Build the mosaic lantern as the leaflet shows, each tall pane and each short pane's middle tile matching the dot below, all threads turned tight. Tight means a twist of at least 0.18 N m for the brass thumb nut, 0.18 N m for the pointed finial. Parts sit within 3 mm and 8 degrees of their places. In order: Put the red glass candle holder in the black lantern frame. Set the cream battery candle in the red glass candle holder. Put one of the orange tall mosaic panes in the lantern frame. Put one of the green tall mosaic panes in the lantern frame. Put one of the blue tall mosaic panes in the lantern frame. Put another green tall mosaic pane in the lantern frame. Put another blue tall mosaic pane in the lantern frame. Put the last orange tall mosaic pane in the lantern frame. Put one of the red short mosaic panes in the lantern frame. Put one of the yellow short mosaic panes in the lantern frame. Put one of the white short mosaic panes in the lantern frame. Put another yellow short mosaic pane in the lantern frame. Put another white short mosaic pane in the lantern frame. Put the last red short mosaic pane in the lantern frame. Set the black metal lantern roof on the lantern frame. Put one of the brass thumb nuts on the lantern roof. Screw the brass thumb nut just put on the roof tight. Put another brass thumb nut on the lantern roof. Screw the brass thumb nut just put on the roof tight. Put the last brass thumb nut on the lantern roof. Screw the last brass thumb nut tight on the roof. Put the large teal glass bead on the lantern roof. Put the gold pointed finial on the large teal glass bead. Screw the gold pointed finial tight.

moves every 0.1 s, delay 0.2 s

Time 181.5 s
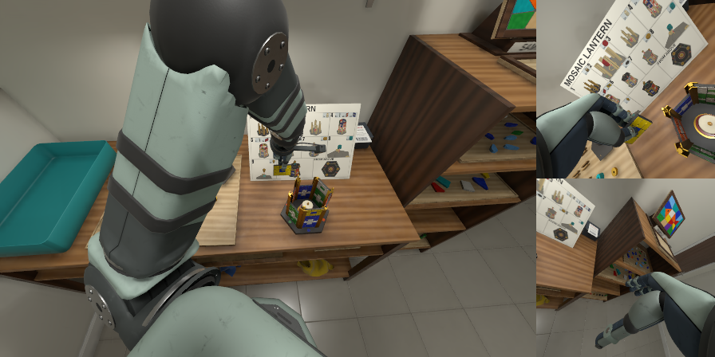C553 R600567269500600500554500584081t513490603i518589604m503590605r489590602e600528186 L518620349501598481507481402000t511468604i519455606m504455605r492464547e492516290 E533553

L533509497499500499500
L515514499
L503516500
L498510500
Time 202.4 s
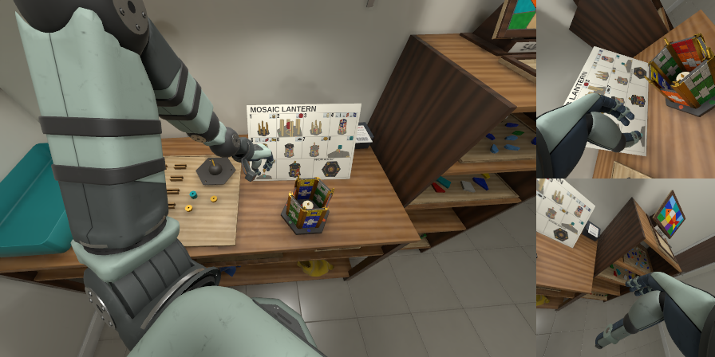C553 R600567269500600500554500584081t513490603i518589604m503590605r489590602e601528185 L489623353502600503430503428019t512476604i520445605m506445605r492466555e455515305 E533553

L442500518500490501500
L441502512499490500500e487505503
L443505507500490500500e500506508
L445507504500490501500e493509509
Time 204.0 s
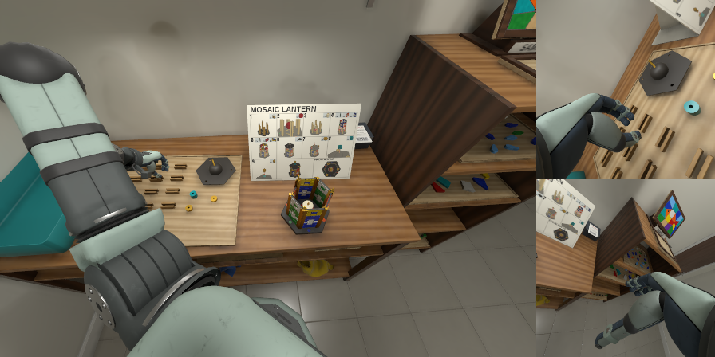C553 R600567269500600500554500584081t513490603i518589604m503590605r489590602e601528186 L400641360500600501479501402019t512476604i520445605m506445605r492466555e420538313 E533553

L455515496500491500500
L455515496500491501500
L455514496500492501500e483528498
L456514496500492500500
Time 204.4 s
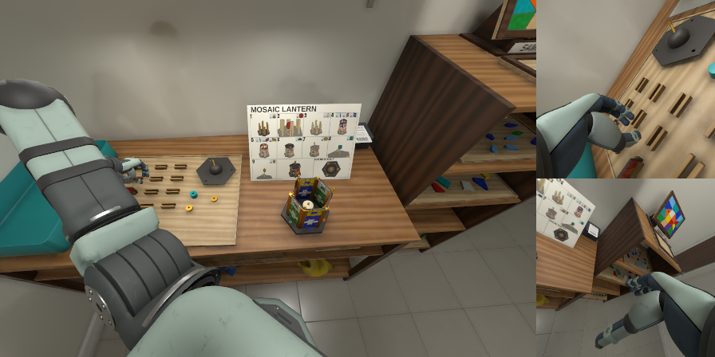C553 R600567269500600500554500584081t513490603i518589604m503590605r489590602e601528186 L380648359500600500492500400019t512476604i520445605m506445605r492466555e409549311 E533553

L463516496500493500500
L473517497500494501500
L486517498
L496516498
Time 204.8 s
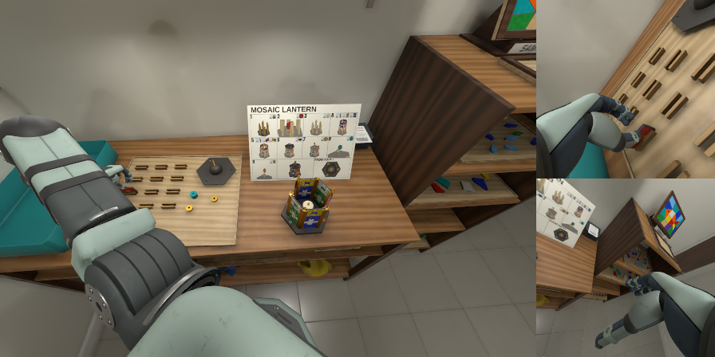C553 R600567269500600500554500584081t513490603i518589604m503590605r489590602e602528186 L363656358500600499502499400019t512476604i520445605m506445605r492466555e402562308 E533553

L500509498
L501502499501500500500
hold
hold
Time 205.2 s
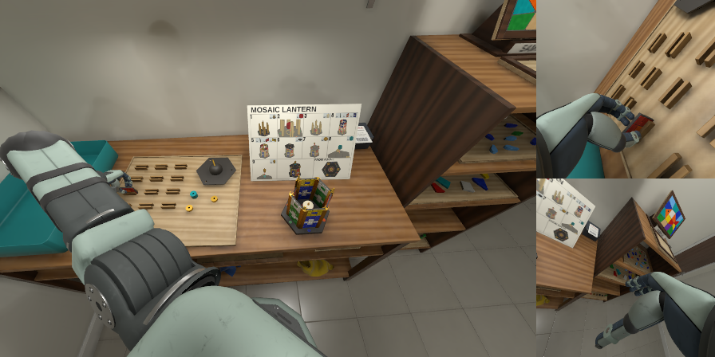C553 R600567269500600500554500584081t513490603i518589604m503590605r489590602e601528186 L362661358500600500503500400019t512476604i520445605m506445605r492466555e400566307 E533553

hold
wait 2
L501498498
hold
L501499498
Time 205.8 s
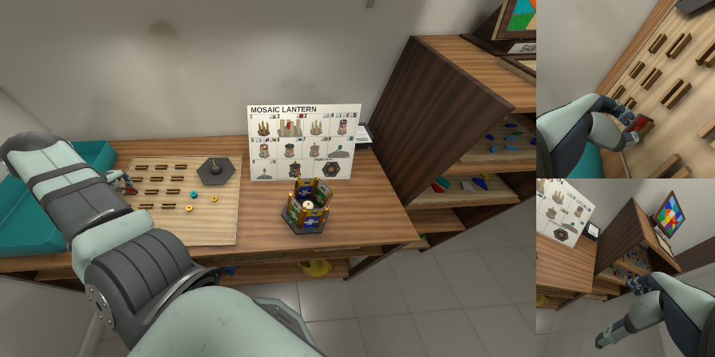C553 R600567269500600500554500584081t513490603i518589604m503590605r489590602e601528186 L362661357500600500503500400019t512476604i520445605m506445605r492466555e400566307 E533553

hold
hold
L500501499i500501500m500502500
L500504499t500497501i500505500m500505500
Lm500505500
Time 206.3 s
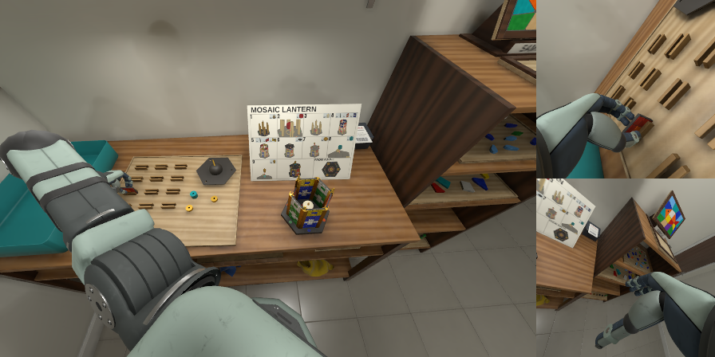C553 R600567269500600500554500584081t513490603i518589604m503590605r489590602e601528186 L362661357500600500503500400018t512476604i520445605m506445605r492466555e400566307 E533553

L500500499t500496500i500505500m500505500
Lt500494500i500505500m500505500
Li500505500m500505500
Lt500495500i500505500m500506500
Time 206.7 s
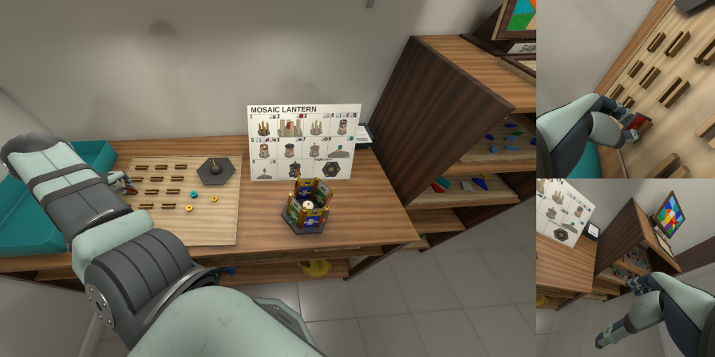C553 R600567269500600500554500584081t513490603i518589604m503590605r489590602e601528186 L362662357500600500503500400008t513472605i520451605m506452605r492466555e400567307 E533553

Lt500499500i500506500m500501500
Lt501492497i499504498m499504497r500500499
Lt502483493i498506496m499507495r500500497
Lt503477490i497509495m499510494
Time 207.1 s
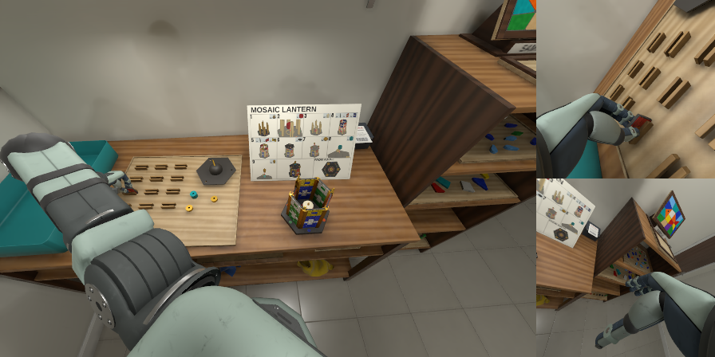C553 R600567269500600500554500584081t513490603i518589604m503590605r489590602e601528186 L362662357500600500503500400003t513470605i521455606m506454606r492466555e400567307 E533553

L501497499t502479491r500500498
L502488499i497510496r500500498
L507479499500503500500r500500498
L523476500499509500500r500500498
